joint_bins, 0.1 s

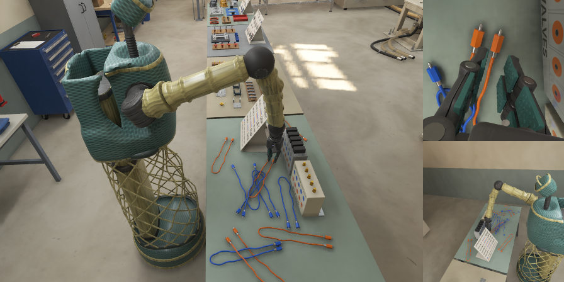R joints 116 9 18 102 -53 -21 -4, 720 -127 65, 4 5 -100, 82 -57 0, 23. Torso joints 834. Base. Camera 307 -1196 1141, 4 76 -65, 99 -10 -5

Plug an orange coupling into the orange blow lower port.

124 127 127 126 127 130 129 53 128 128 128 128
